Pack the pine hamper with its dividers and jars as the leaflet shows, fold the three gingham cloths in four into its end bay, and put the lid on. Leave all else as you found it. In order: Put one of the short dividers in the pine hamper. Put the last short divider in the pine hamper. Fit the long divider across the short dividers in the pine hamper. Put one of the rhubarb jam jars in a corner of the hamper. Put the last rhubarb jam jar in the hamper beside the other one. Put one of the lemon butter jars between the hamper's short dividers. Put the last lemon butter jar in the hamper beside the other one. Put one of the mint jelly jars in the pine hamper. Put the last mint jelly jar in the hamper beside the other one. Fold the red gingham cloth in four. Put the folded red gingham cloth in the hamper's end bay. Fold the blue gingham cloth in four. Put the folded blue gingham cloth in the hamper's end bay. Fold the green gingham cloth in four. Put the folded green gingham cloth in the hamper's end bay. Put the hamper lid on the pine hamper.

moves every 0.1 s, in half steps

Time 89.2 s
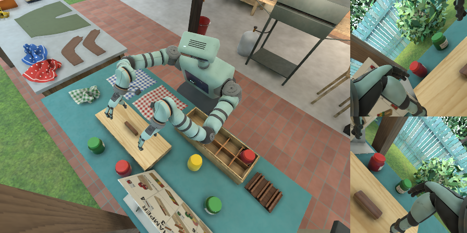C557 R437675369500600500432500427077t513495604i518584605m503585605e439665451 L479675330500600500568500573077t512505604i518416605m503416605e549681344

hold
R502500502
hold
B502500500
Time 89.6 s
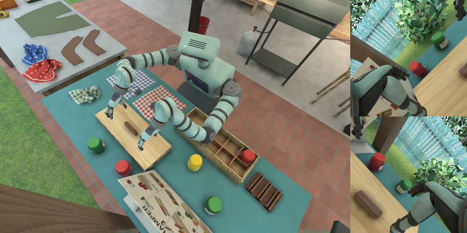C557 R438675369500600500432500427077t513495604i518584605m503585605e439665451 L478675330500600500568500573077t512505604i518416605m503416605e549681344

B511500500
B521500500
B525500500
B520500500
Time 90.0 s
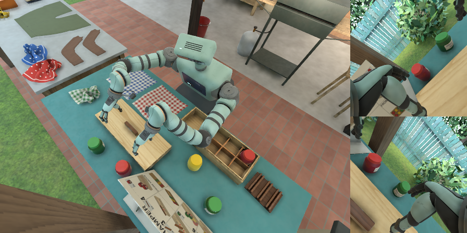C557 R431676362500600501432501427077t513495604i518584605m503585605e434665445 L472676323501600500568499573077t512505604i518416605m503416605e544681339

hold
hold
hold
hold
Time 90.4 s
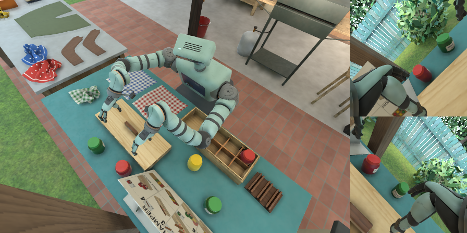C557 R432674363500600500432499427077t513495604i518584605m503585605e432664444 L473674324500600499568501573077t512505604i518416605m503416605e543681337

hold
hold
hold
hold
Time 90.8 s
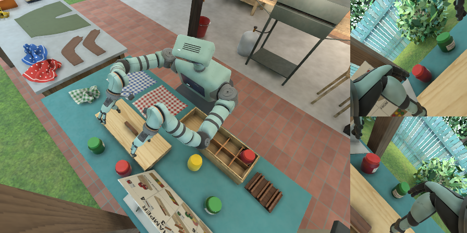C557 R431675361500600500432500427077t513495604i518584605m503585605e433665444 L472676323500600500568500573077t512505604i518416605m503416605e543681337

hold
hold
R497500496 L498500498
R490502489500498500500 L491502495
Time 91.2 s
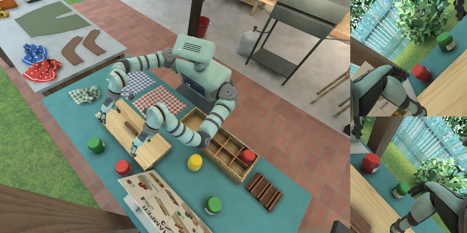C557 R430675361500600500432500426077t513495604i518584605m503585605e433665444 L471676323500600500568500573077t512505604i518416605m503416605e543681338

R483506480498496502500 L481506491500498500500
R476510473 L472510484
R469514464498496502500 L465514479500498500500
R462516459496494503500 L461516477498496502500
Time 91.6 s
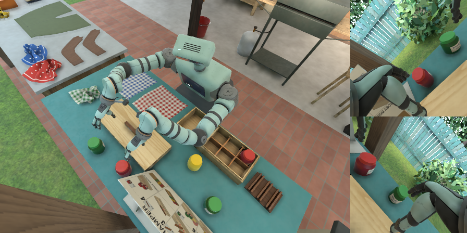C557 R424678354499600500435499424077t513495604i518584605m503585605e435667439 L464679318501600500567499574077t512505604i518416605m503416605e539680340

R462518457496494503500 L458516475498496502500
R462518457496494503500 L458516475
R462516457496494503500 L461516477500498502500
R464516458496496503500 L463518477498496502500
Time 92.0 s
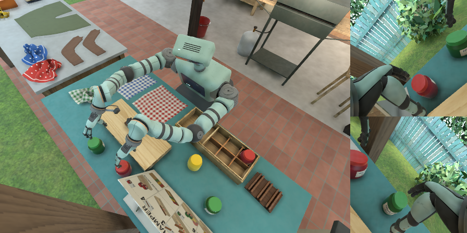C557 R415683343499600498438498421077t513495604i518584605m503585605e440668432 L454683312501600501565499576077t512505604i518416605m503416605e534675344

R469518462495496505500 L467518478
R471518468 L473516481498498502500
R479516477 L482514486
R488514485 L491512491
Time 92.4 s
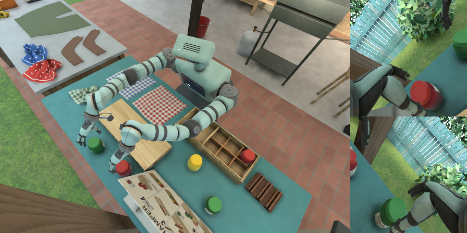C557 R409687337498600497439496421077t513495604i518584605m503585605e446666425 L449688308501600500564499577077t512505604i518416605m503416605e530671348

R495510495 L497508496
R498504500 L500506498
R500500502
hold
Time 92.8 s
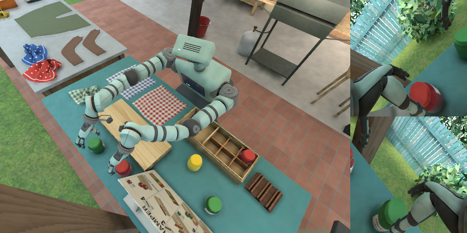C557 R408689335497600496439495421077t513495604i518584605m503585605e448666423 L448689307500600500564500577077t512505604i518416605m503416605e529670348

hold
hold
R505496505500498500500
L507496505
hold
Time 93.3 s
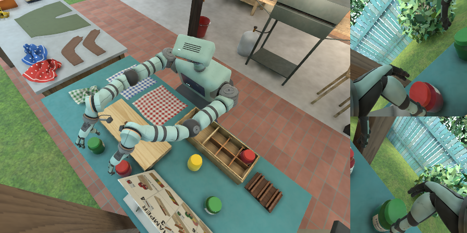C557 R408689335497600496440495420077t513495604i518584605m503585605e448666423 L448689307500600500564500577077t512505604i518416605m503416605e530671348

L506498503
hold
hold
hold
R505502505 L505502503
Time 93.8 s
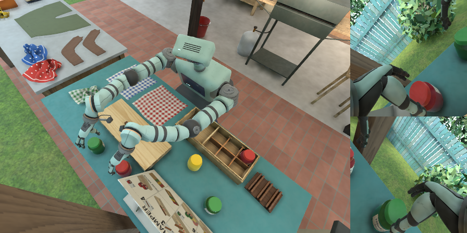C557 R408689335497600496440495420077t513495604i518584605m503585605e448666423 L448689307500600500564500577077t512505604i518416605m503416605e530671348

R507508505 L505506503
R507514505 L505512503
R509518505498502500500 L503518504
R507520505 L503520504
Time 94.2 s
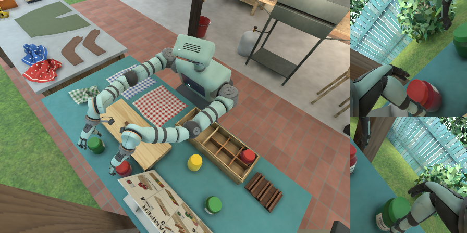C557 R409693336497600496439494421077t513495604i518584605m503585605e446669425 L448693307500600500564500577077t512505604i518416605m503416605e530673347

R505518505500500500500 L505518503
R505514503 L505514503
R505510503 L505510503
hold
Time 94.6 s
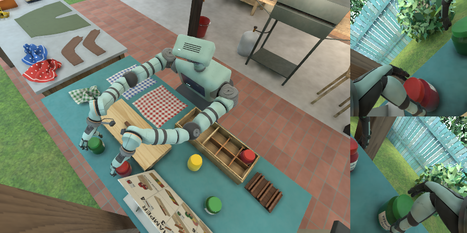C557 R409696336497600496440495421077t513495604i518584605m503585605e445671426 L448696307500600500564500577077t512505604i518416605m503416605e531676347

hold
hold
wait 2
R505498505
hold
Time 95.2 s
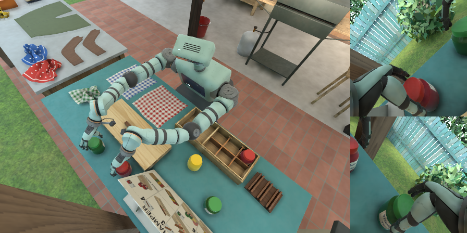C557 R409697336497600496440495421077t513495604i518584605m503585605e445672426 L448696307500600500564500577077t512505604i518416605m503416605e531676347

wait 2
Rt500506500i500495500m500495500 Lt500494500i500505500m500505500
hold
Rt500505500i500495500m500495500 Li500505500
Rt500505500i500495500m500495500 Lt500495500i500505500m500505500
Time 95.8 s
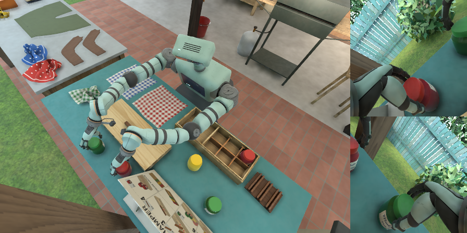C557 R409697336497600496440495421067t513500604i518579605m503580605e445672426 L448696307500600500564500577067t512500604i518421605m503420605e531676347

Rt500506500i500495500m500495500 Lt500495500i500505500m500505500
Rt500506500i500495500m500495500 Lt500495500i500505500m500505500
Rt500505500i500495500m500495500 Lt500495500i500505500m500505500
Rt500505500i500495500m500495500 Lt500495500i500505500m500505500
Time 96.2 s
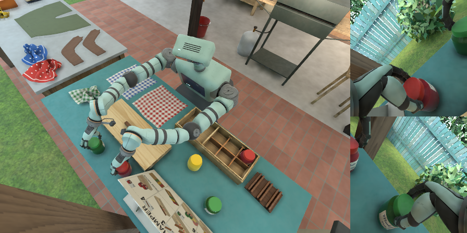C557 R409697336497600496440495421055t513506604i518573605m504574605e445672426 L448696307500600500564500577055t512494604i518427605m503426605e531676347

Rt500505500i500495500m500495500 Lt500495500i500505500m500505500
Rt500501500i500499500m500499500 Lt500501500i500499500m500505500
Rt500515499i500491500m500496500 Lt501492500i500505500m500502500
Rt502530494i499481497m500491498 Lt502476497i500514499m500507499
Rt503540489i499474495m500486497 Lt503463491i499524496m500512497
Lt503461489i499525495m500514497
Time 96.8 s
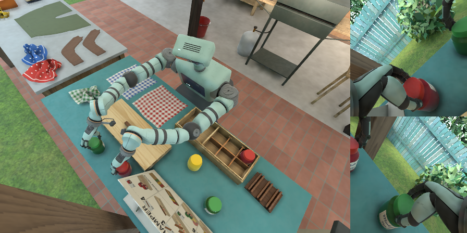C557 R409697336497600496440495420049t513510604i518570605m503571605e445672426 L448696307500600500564500577049t513491605i518430606m503429605e531676347

Rt503540488i499473494m501485497 Lt503460488i499527494m501515497
Rt503540487
Lm501515496
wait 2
R505492503 L505494503
R505486503 L505488503
R505476503 L505478503
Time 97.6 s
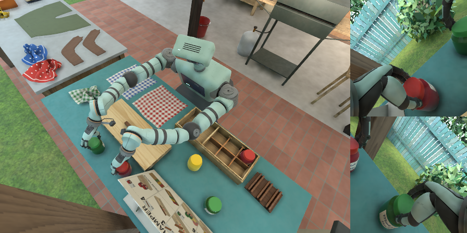C557 R409696336497600496440495421048t513510605i517570605m503571605e445671426 L448696307500600500564500577048t513491605i519430606m503430605e531676347

R505464507 L507468505
R507456509 L507460507
R509452509 L507456509
R512456515 L512458511
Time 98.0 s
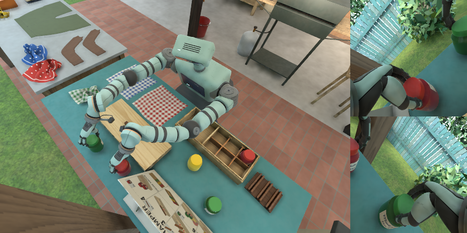C557 R409688336497600496440495420048t513510605i517570605m503571605e446667425 L448689308500600500564500577048t513491605i519430606m503430605e530672348

R515462522 L516462512
R523468535 L523466521
R530472544 L530470530
R535476552e469512541 L539474535
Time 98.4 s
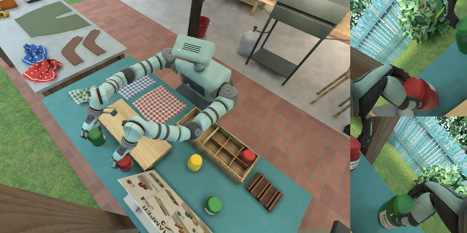C557 R413682343496600496439494421048t513510605i517570605m503571605e440669431 L452683311500600500564500577048t513491605i519430606m503430605e532673346

R540478557e469508543 L546476540
R540478557 L548478542
R538478555 L546478540e515520490
R535480550 L541482537e513514492
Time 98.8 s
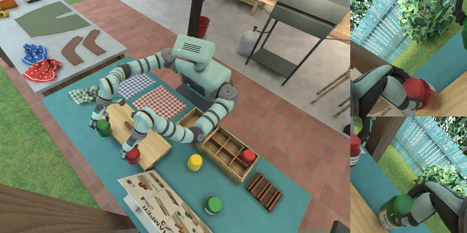C557 R420679353496600495440494421048t513510605i517570605m503571605e434670442 L460679319499600499564501577048t513491605i519431606m503430605e536680343

R530482544 L537482531
R522484531 L528486525
R513490520 L519490518
R508492511
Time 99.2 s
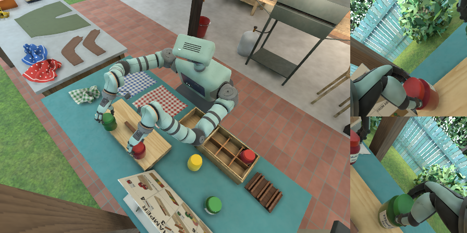C557 R426677361497600495440494421048t513510605i517570605m503571605e431669447 L467677325499600500564501577048t513491605i519431606m503430605e537682342

hold
hold
R504494501
hold
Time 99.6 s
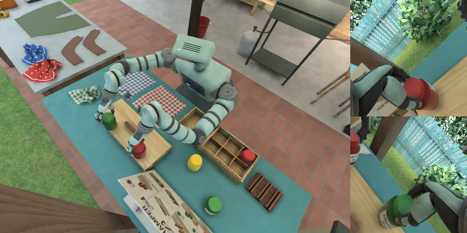C557 R426677361497600496440495421048t513510605i517570605m503571605e431669447 L467677325500600500564500577048t513491605i519431606m503430605e537682342

hold
hold
R502492502
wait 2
R504494501
hold
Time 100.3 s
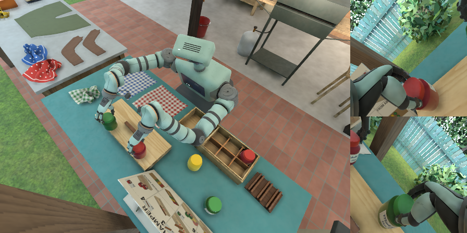C557 R426677361497600496440495421048t513510605i517570605m503571605e431669447 L467677325500600500564500577048t513491605i519431606m503430605e537682342

R502496502
L505496503
Re506498497 Le505494505
R504496501e510492501 Le509488509
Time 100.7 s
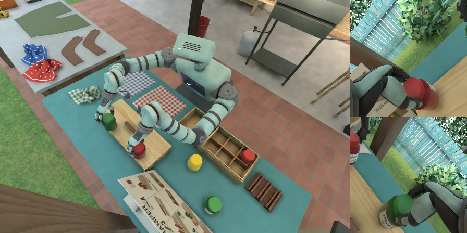C557 R425677361497600496440495421048t513510605i517570605m503571605e431669447 L466677324500600500564500577048t513491605i519430606m503430605e538682342

R505494503e513488504 L507494505e514484510
Re513490504 Le515484510
Re515486504 Le516478512
R502500500e517482506 Le518474514
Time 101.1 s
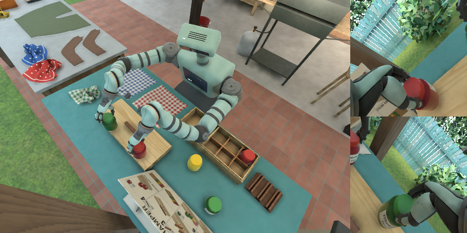C557 R426677361497600496440495420048t513510605i517570605m503571605e434665449 L467677325500600500564500577048t513491605i519431606m503430605e541678344

R502498502e519480505 Le520470515
Re521478507 Le520468515
Re521474507 Le520464515
Re521474505 Le519464518
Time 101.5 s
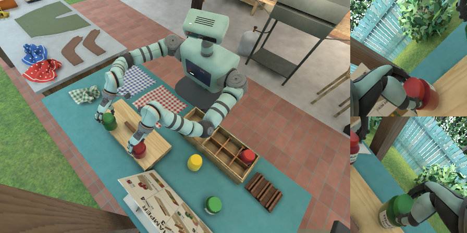C557 R426677361497600496440495420048t513510605i517570605m503571605e437660452 L467677325500600500564500577048t513491605i519431606m503430605e546671347

Re523474505 Le517462518
Re523472503 Le515460518
Re523472503 Le515460518
Re522472501 Lt503460487i498527493m502515497e513460518
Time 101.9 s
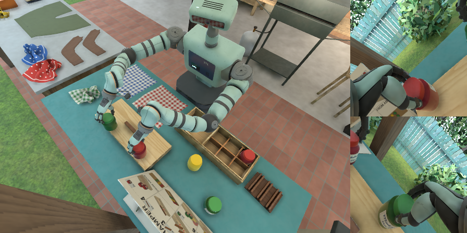C557 R426677361497600496440495420048t513510605i517570605m503571605e442654454 L467677325500600500564500577048t512491605i519431606m503430605e550663351

R505494503e522472501 Le508460517
R503492504e520474499 L505492503e506464517
Re518476498 L505492503e504468516
Re516478498 Le502470514
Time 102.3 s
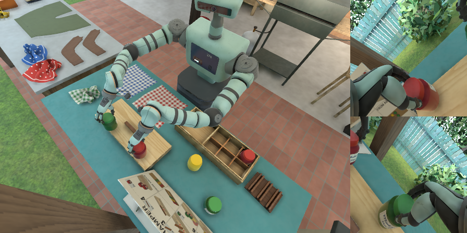C557 R425677361497600496440495421048t513510605i517570605m503571605e446648455 L467677325500600500564500577048t512491605i518431605m504430605e553656355

R504492501e516482496 Le502474512
Re511486494 Le499478508
R505490503 L504490501
Re505492495 Le497486505
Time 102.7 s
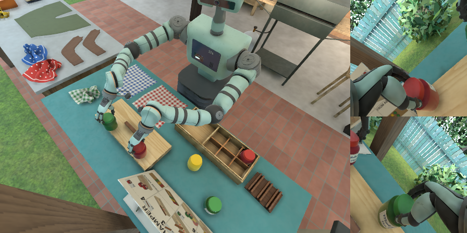C557 R426677361497600496440495420048t513510605i517570605m503571605e448645456 L467677325500600500564500577048t512491605i518431605m504430605e553652356

hold
hold
hold
R502490502
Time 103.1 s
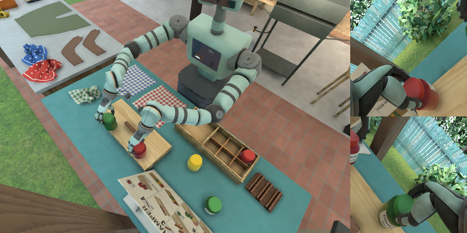C557 R426677361497600496440495421048t513510605i517570605m503571605e448644456 L467677325500600500564500577048t512491605i518431605m504430605e554652357

hold
L505490505
R505490507 L507488509500504500500
R506486511 L512486513500510500500
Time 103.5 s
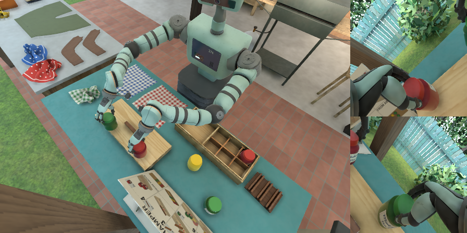C557 R426677362497600496440495421048t513510605i517570605m503571605e448644456 L467676326500600500566500575048t512491605i518431605m504429605e554652356

R507482519 L519482522500516500500t505460487m500515497
R507480525 L526478529500522500500
R508478529 L531474536500528500500
R508476531 L531472538500532500500
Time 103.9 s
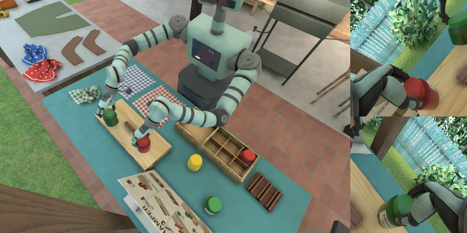C557 R427674367497600496440495421048t513510605i517570605m503571605e445644461 L473673332500600500579500562048t514491605i517431605m503430606e560655354

R509476533 L532476540500534500500
R509478535 L529480538500534500500
R509480535 L525484535502534500500
R509484535 L523488533502534500500
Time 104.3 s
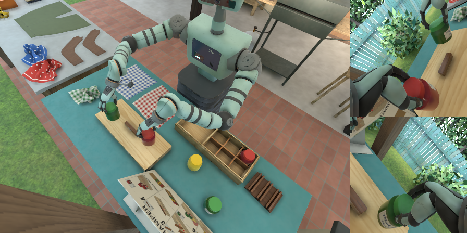C557 R428670374497600495440494421048t513510605i517570605m503571605e442644467 L478670340500600500592500540048t514491605i517431605m503430606e566658352

R507490535 L523492533500534500500
R505492538 L522494531500534500500
R507492537 L520494532502534500500t502460487
R507492537 L521492534502534500500
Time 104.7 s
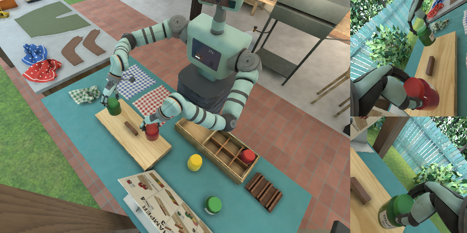C557 R429670382497600495440494421048t513510605i517570605m503571605e440644475 L482670346500600500599500516048t514491605i517431605m503430606e570660351

R507494537 L520492532500534500500
R507494537 L520494532500534500500
R507494537 L520494532502534500500
R507494537 L520494532502534500500
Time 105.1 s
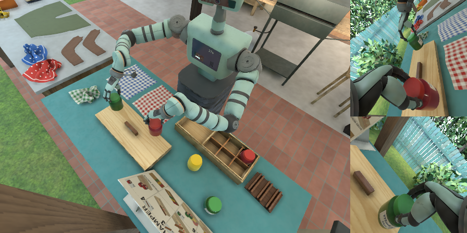C557 R430670390497600495440494421048t513510605i517570605m503571605e439644483 L486670353500600500599500490048t513491605i517431605m503430606e573661350

R507492537 L520494532500534500500
R507494537 L522494531500534500500
R507494537 L522492531500534500500
R507494537 L520492532502534500500
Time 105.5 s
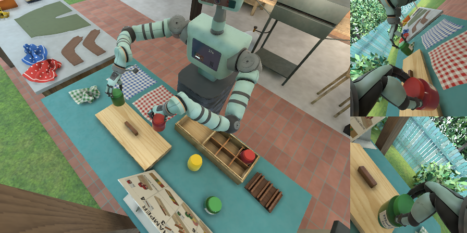C557 R431670397497600496440495421048t513510605i517570605m503571605e438643491 L490670359499600500595501468048t513491605i517431605m503430606e575662350

R505492538 L520494532502534498500t501460487e495504505
R505494538 L520496532500534498500e493504505
R507494537 L520494532500534500500
R509494537 L520494532500534500500
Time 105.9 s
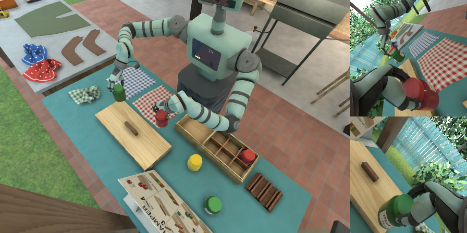C557 R432670406497600495440494421048t513510605i517570605m503571605e438641499 L494670367500600500581500442048t511491605i517431605m503430606e574663350

R509494537 L520494532500534500500
R507494537 L522494529500532500500
R505494538 L522494529502532500500
R507494535 L520494532502534500500
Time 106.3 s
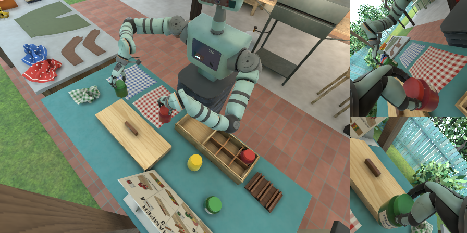C557 R433670414497600496440495420048t513510605i517570605m503571605e439639507 L498670373500600500564500423048t510491605i517431605m503430606e574662350

R507494535 L520494532500534500500
R507494537 L520494530500534500500t505460487
R507494537 L520494530500532500500e486498504
R509494535 L520494530500532500500
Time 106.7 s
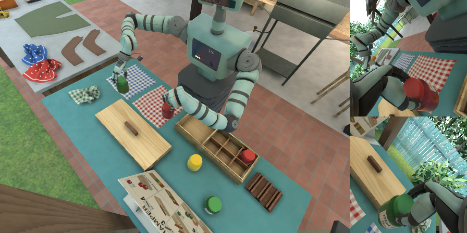C557 R433670422497600496440495421048t513510605i517570605m503571605e440635516 L502670380500600500543500410048t511491605i517431605m503430606e573661350

R509494533 L520494528500530500500
R506494527 L517494524500524498500
R505494520 L512494516502516498500
R504494512 L509494509502510500500t506460487
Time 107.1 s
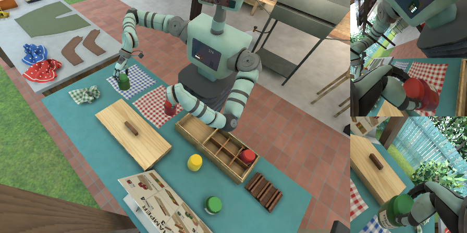C557 R434670427497600496440495421048t513510605i517570605m503571605e442631522 L504670384500600500528500404048t511491605i517431605m503430606e571660350

hold
L504496501500502500500
hold
hold
